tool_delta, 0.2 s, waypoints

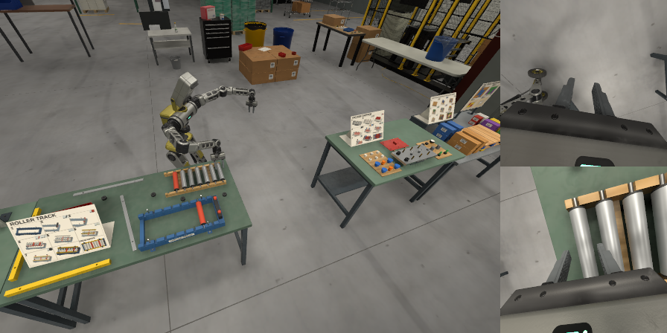R -210 1226 1205, 12 93 -35, -95 0 -32, 50. L 52 1157 1979, 1 100 0, 94 -1 -35, 34. Base. Camera 1314, 2 71 71, 100 -3 0

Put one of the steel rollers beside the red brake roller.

R482500545500500500500 L500499500500500501500 B500500500
